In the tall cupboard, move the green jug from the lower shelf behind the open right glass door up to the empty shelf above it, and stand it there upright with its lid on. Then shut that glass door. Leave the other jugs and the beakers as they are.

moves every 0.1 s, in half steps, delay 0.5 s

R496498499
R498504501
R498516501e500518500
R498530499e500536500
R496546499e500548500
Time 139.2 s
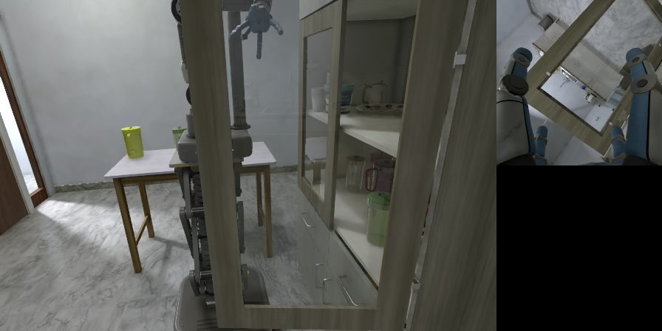C520 R507479476486553417598499482126t500427623i572500623m500572623r428500623e448455513

R496548501e498546499
R498544501e500542500
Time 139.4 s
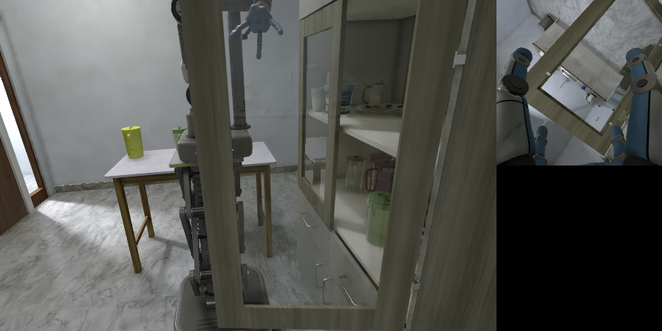C520 R507479476486553417598499482126t500427623i572500623m500572623r428500623e448455513

R498540499e500542500
R498538499e500542500
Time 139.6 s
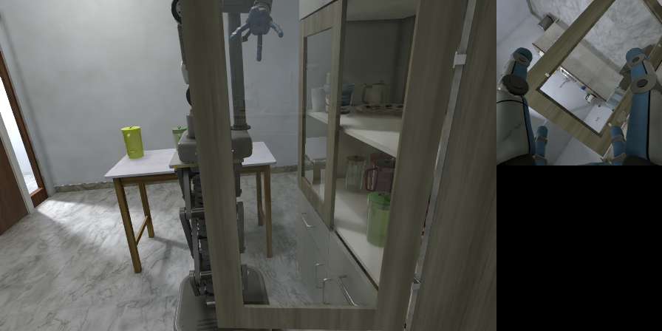C520 R507480477486553417598499482126t500427623i572500623m500572623r428500623e448455513

R496536501e500542500
R496532501e500542500
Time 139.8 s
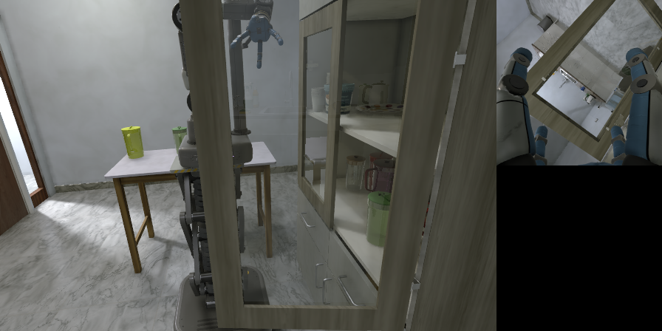C520 R507487476485553417598499482126t500427623i572500623m500572623r428500623e448460513

R496520499e500538500
R498506499
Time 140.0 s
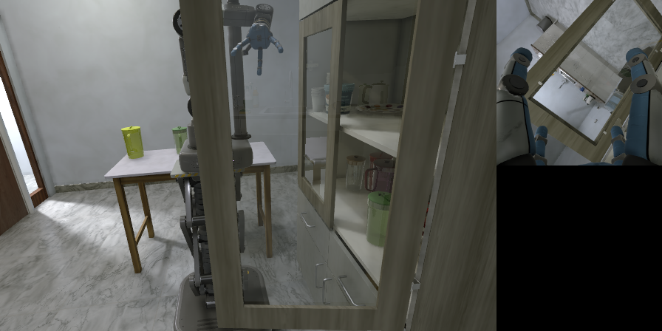C520 R507492477486553417598499482126t500427623i572500623m500572623r428500623e448465513

hold
hold
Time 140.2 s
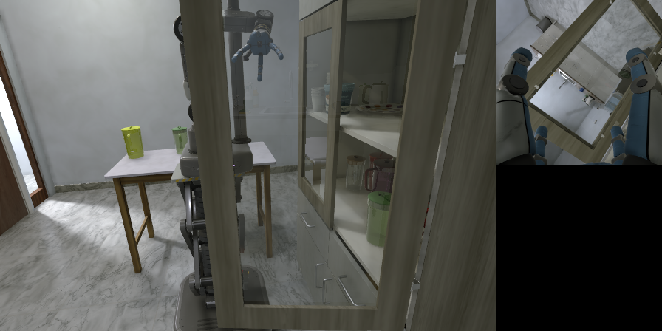C520 R507497476486553417598499482126t500427623i572500623m500572623r428500623e448470513

hold
hold
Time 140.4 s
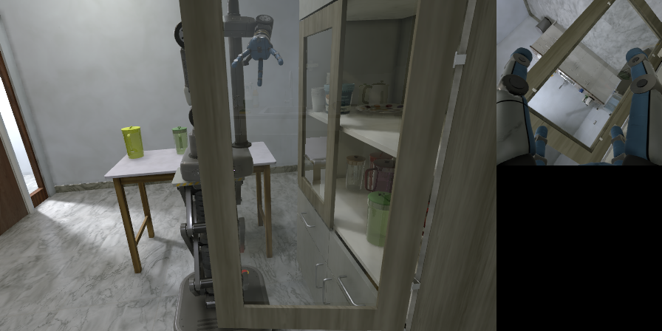C520 R507500477486553417598499482126t500427623i572500623m500572623r428500623e448474513

R513518491503502488500
R532538482506504479500
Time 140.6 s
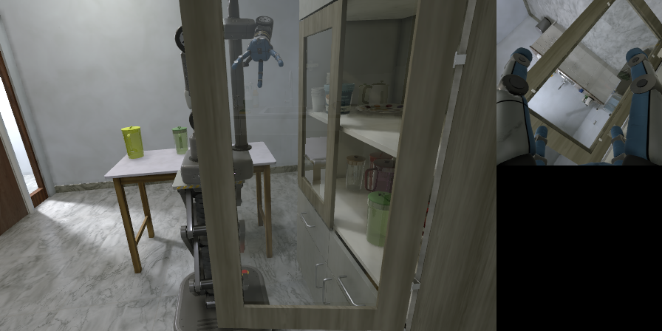C520 R507501476486553417598499482126t500427623i572500623m500572623r428500623e448477513

R547552473510506472500
R556562470513506466500
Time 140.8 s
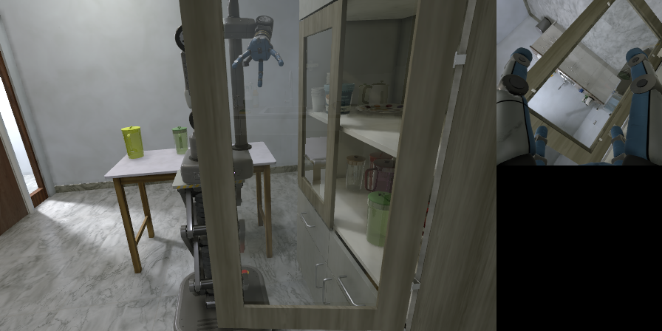C520 R507500476486553417598499482126t500427623i572500623m500572623r428500623e448477513

R561570467515508461500
R563576466518510457500
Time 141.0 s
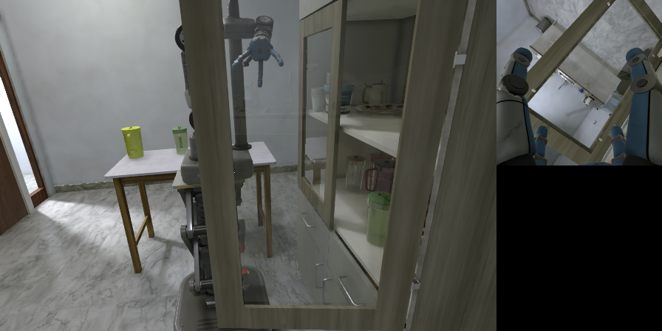C520 R507501476486553417598498482126t500427623i572500623m500572623r428500623e448477513

R564578464520510456500
R564578464520512456500
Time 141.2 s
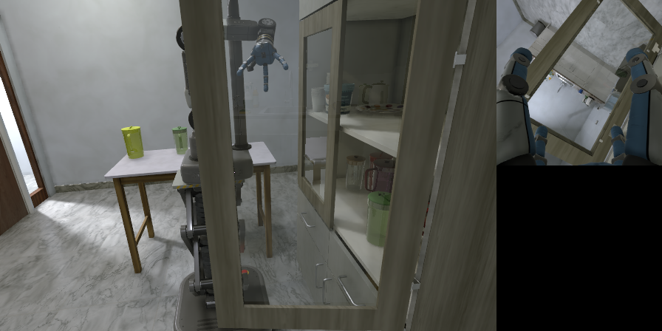C520 R512506474489557418597490480126t500427623i572500623m500572623r428500623e450477513

R563580468522514456500
R560582469527516455500
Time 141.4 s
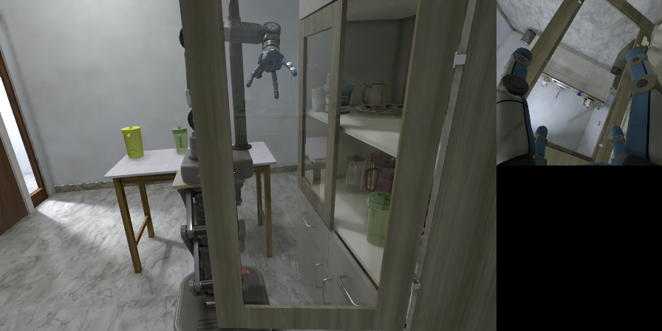C520 R518513471495562422595478477126t500427623i572500623m500572623r428500623e453477514

R560584471529516454500
R557584474529518456500
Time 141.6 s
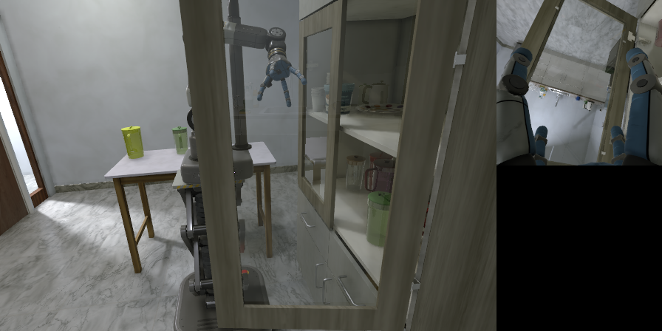C520 R524520468500566425591469473126t500427623i572500623m500572623r428500623e456477514

R554584477531520457500
R553584479533520457500
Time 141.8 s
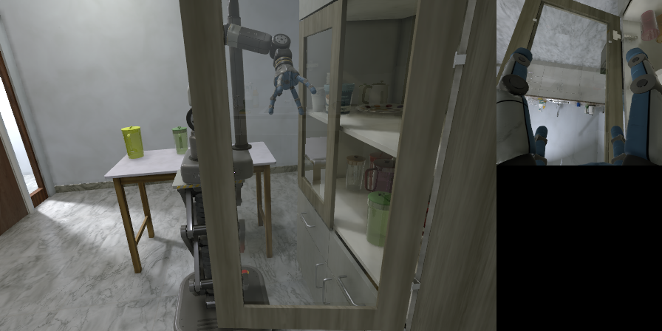C520 R533530463509572431581455464126t500427623i572500623m500572623r428500623e461477513

R552584485534520458500
R551586489536520460500
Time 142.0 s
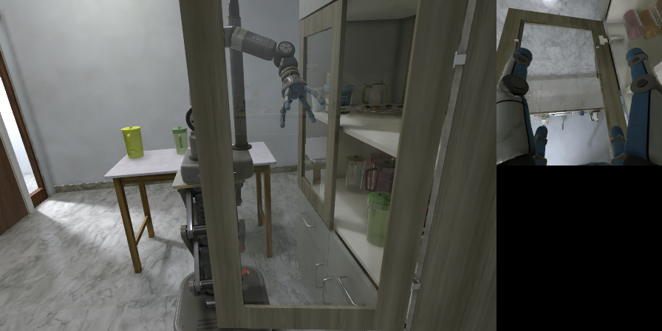C520 R540540460517576438571446454126t500427623i572500623m500572623r428500623e465478511

R549586495536522460500
R549584501536524460500
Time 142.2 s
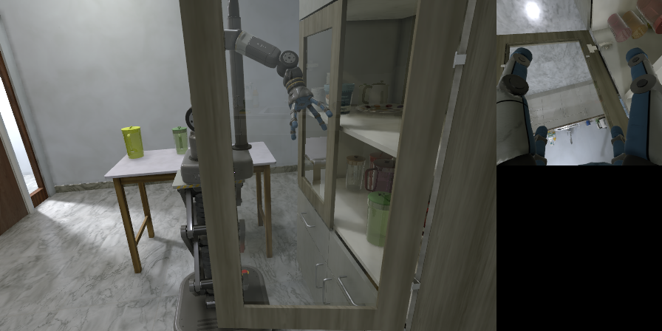C520 R547549457525579445558442443126t500427623i572500623m500572623r428500623e470479509

R549584509536524460500
R550584516538522461500
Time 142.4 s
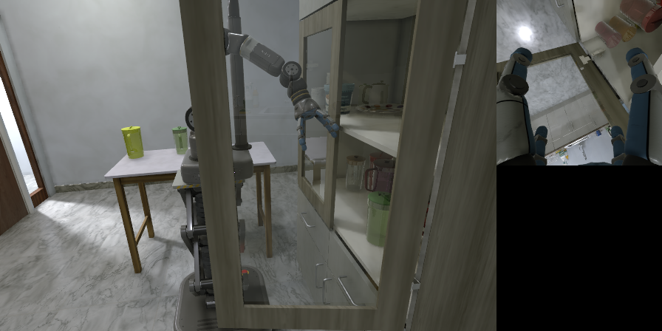C520 R553558455534581453544442432126t500427623i572500623m500572623r428500623e476481506

R552586529538522461500
R552586537535522462500
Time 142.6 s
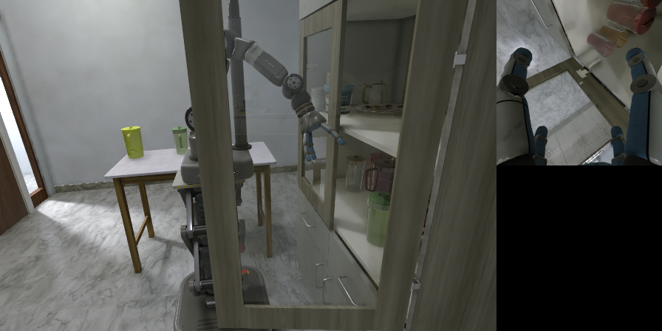C520 R559568454542582461530446421126t500427623i572500623m500572623r428500623e481483502

R551580549530518465500
R548576561528514466500
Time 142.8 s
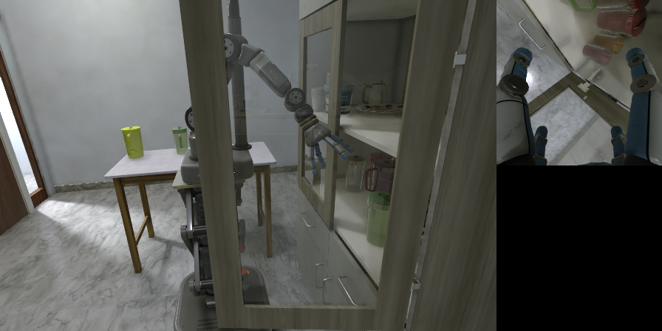C520 R565577455551580467516454412126t500427623i572500623m500572623r428500623e487487498

R542566566523510469500
R536556566516506473500
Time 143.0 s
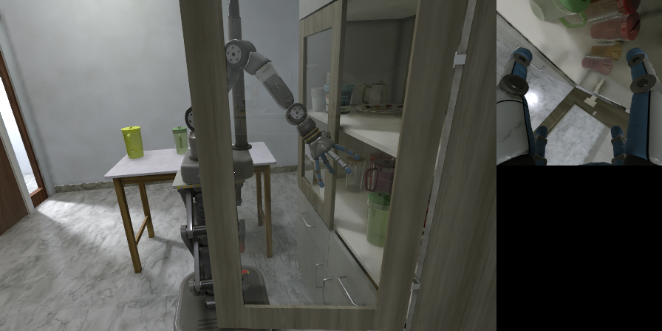C520 R571586457560576474502466406126t500427623i572500623m500572623r428500623e493492494

R527542561510500480500
R519530551506498485500
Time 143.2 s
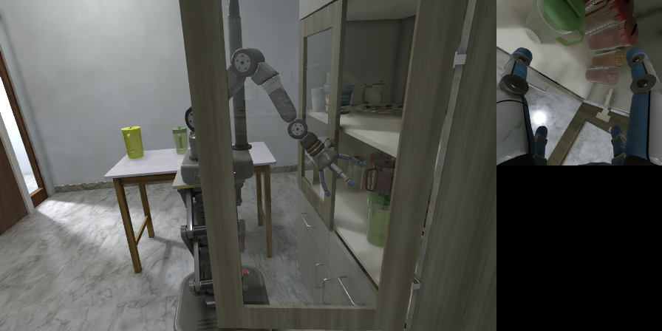C520 R577595461567571478491479403126t500427623i572500623m500572623r428500623e499499492

R510516530
R503504513501500496500
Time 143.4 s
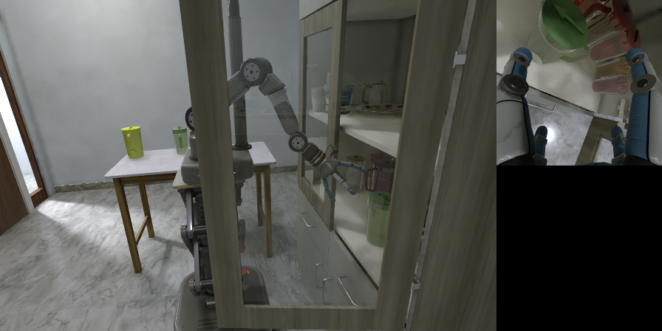C520 R582603468574564481484490402126t500427623i572500623m500572623r428500623e506506491

hold
hold
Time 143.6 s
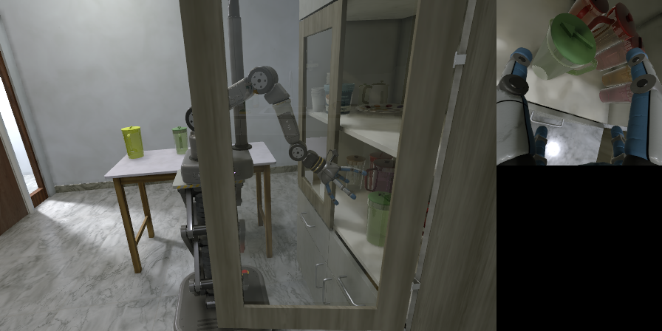C520 R586609474580558483482497402126t500427623i572500623m500572623r428500623e511513493

hold
R498498499
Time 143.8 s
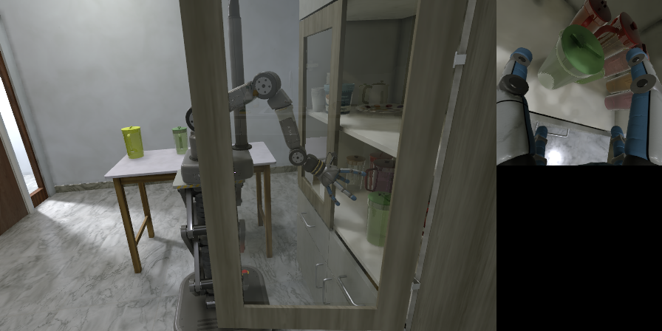C520 R588612479582555485482500402126t500427623i572500623m500572623r428500623e514518495

R496496499
hold
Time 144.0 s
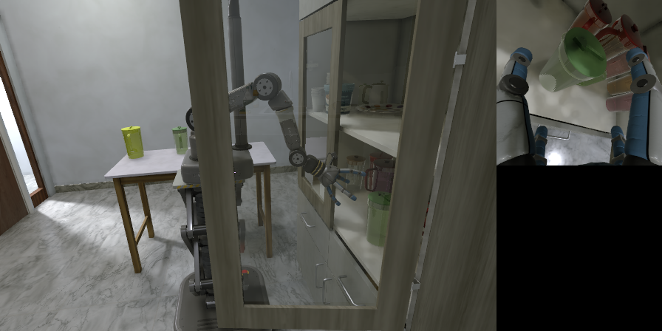C520 R588612480583554485482500402126t500427623i572500623m500572623r428500623e515519496

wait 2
Rt500490494i506500497m500511494r487500493
Rm500511495r484500491
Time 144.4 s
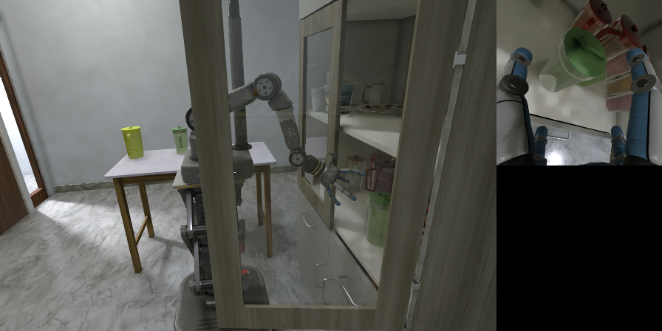C520 R588612480583554485482500402126t500427623i572500623m500572623r428500623e515519496

Rt500492496r484500491
Ri502500499r487500491
hold
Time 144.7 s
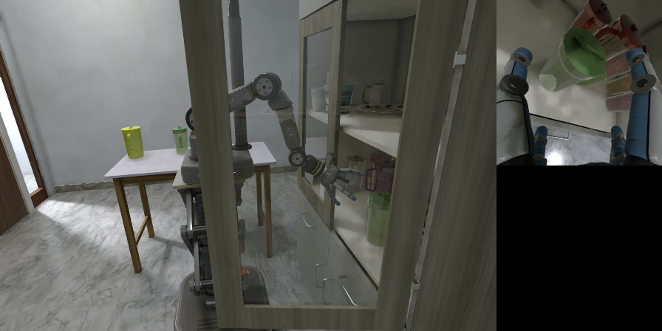C520 R588612480583554485482500402126t500427623i572500623m500572623r428500623e515519496

hold
hold
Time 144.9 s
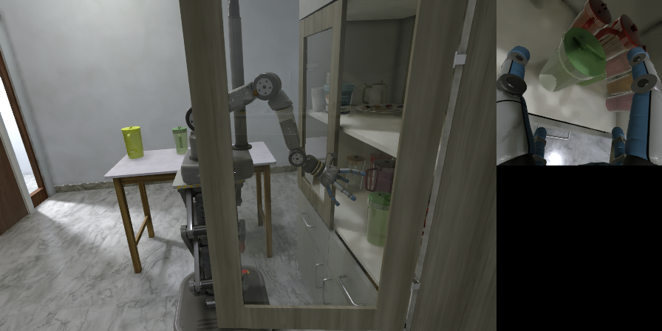C520 R588612480583554485482500402126t500423621i575500622m500577621r422500621e515519496

hold
hold
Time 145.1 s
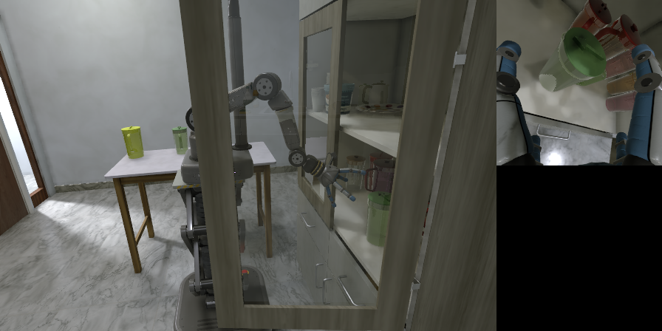C520 R588612480583554485482500402126t500418618i578500621m500583618r412500615e515519496

R514508502500502500500m500501499
R531518502499506502500
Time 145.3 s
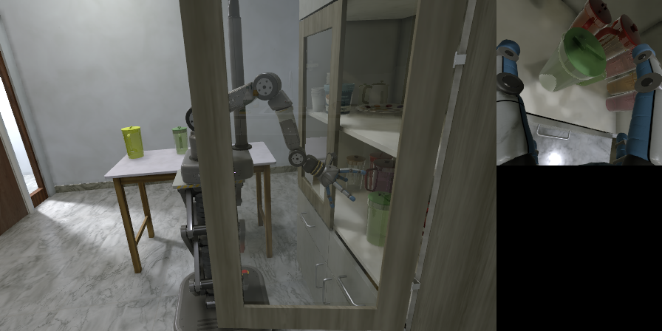C520 R588612480583554485482500402126t500417618i578500621m500584618r407500611e515519496

R540524505501506502500
R544526506501506502500m500499500
R546528504501506502500
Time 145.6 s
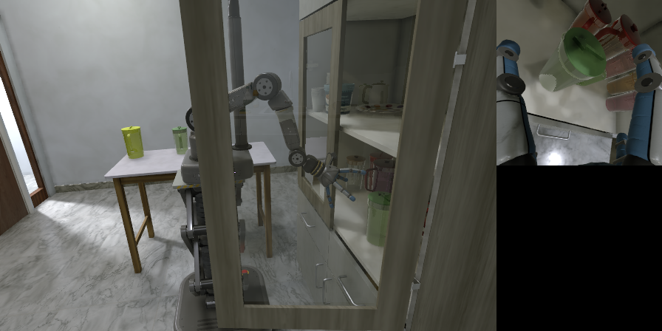C520 R588612480583554485482500402126t500417618i578500621m500583618r406500610e515519496

R547530503499506502500
R548532501499506502500
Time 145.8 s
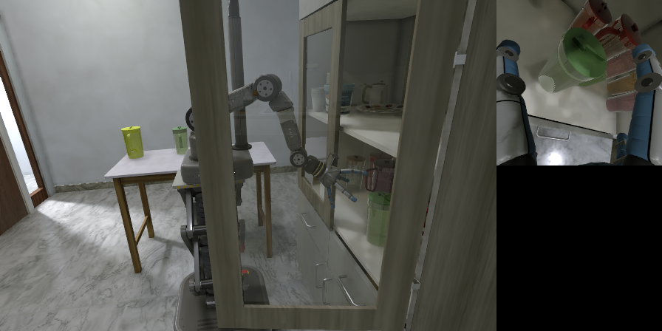C520 R589613480583554485482500402126t500417618i578500621m500583618r406500610e515520496

R546530498
R538524496500502500500
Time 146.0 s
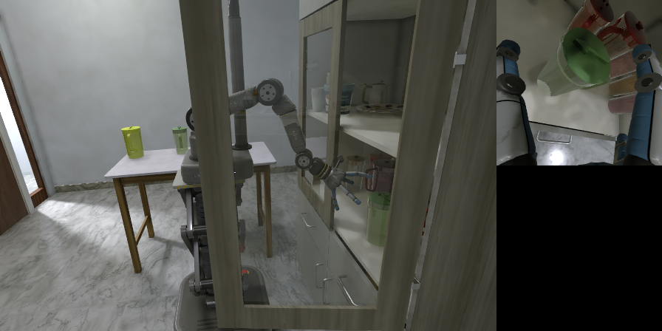C520 R595616480581555482479500402126t500417618i578500621m500584617r406500610e517524498

R532520496500502500500
R526518495
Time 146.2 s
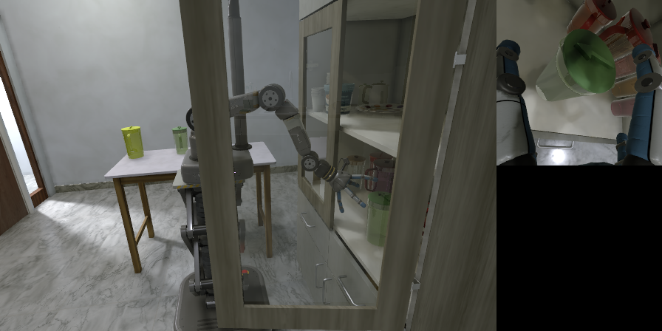C520 R601620480580556481476500403126t500417618i578500621m500583618r406500610e519529499

R520514495
R514510495
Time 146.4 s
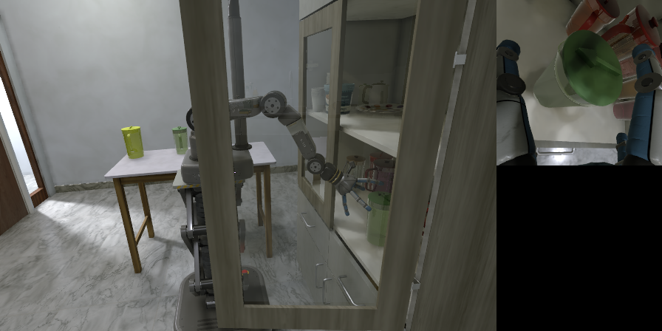C520 R606624480579557479474500403126t500417618i578500621m500583618r406500610e521535500

R511506497500500500500
R507504498
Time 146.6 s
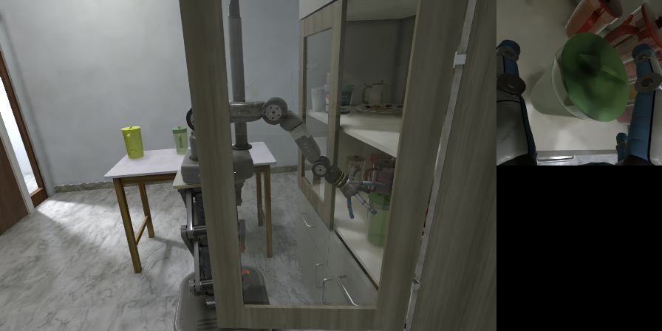C520 R610626480579557478474500404126t500417618i578500621m500583618r406500610e521541501

R504502499
hold
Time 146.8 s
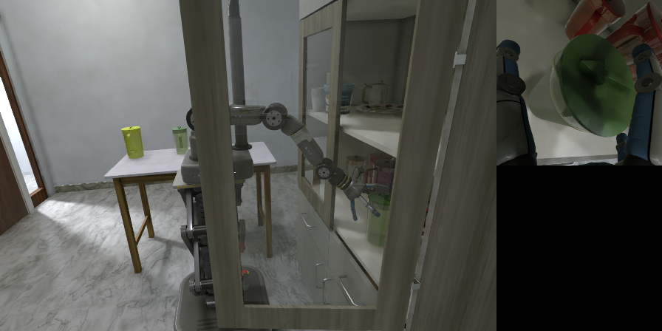C520 R613629479579557478473500404126t500417618i578500621m500583618r406500610e522546501

hold
hold
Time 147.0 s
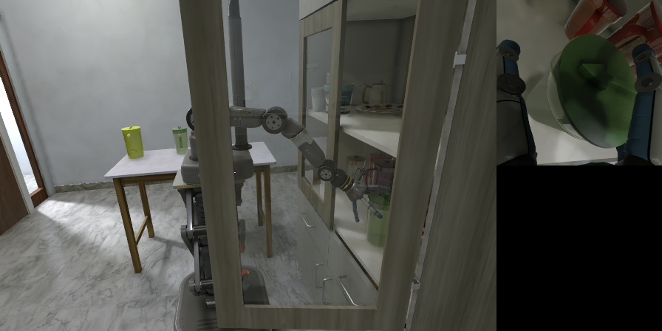C520 R615630478579557478473500404126t500417618i578500621m500583618r406500610e521549501

hold
hold
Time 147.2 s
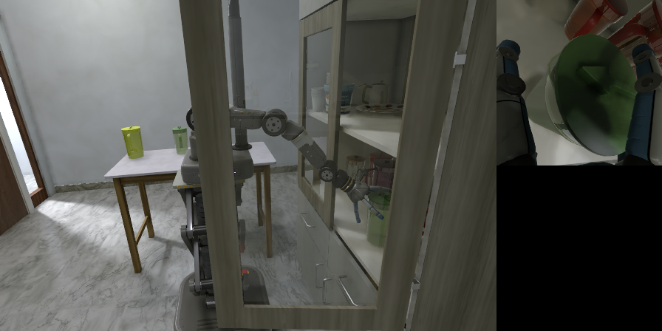C520 R616631478579557478473500404126t500417618i578500621m500583618r406500610e521551501

hold
R496496501
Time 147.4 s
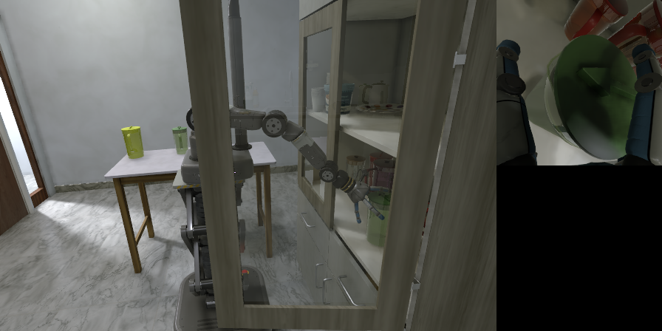C520 R616631478579557478473500404126t500417618i578500621m500583618r406500610e521552501

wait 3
Rt500501500i497500501m500491504r509500506
Rt500503502i490500504m500490505
Rt500505503i490500504m500490504r509500506
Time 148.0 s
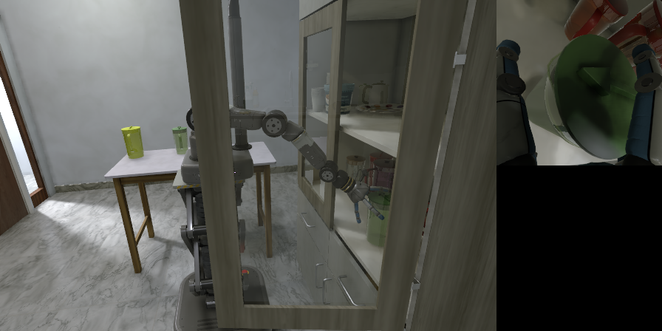C520 R616631478579557478473500404126t500417618i578500621m500583618r406500610e521552501

Rt500515508i490500504m500490504r510500506
Rt500515507i490500503m500490503r510500505
Rt500516506i489500503m500490503r510500505
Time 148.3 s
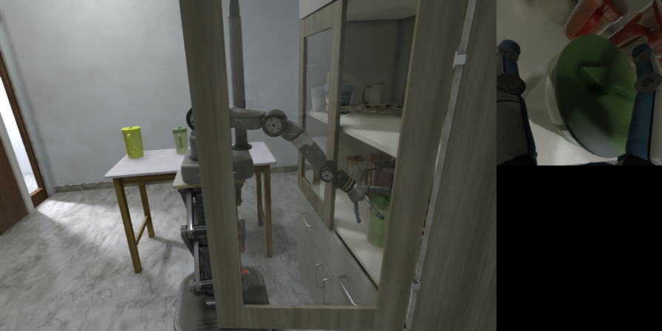C520 R616631478579557478473500404126t500417618i578500621m500582618r406500610e521552501

Rt500516505i489500503m500489503r510500505
Rt500516504i490500502m500489502r509500504
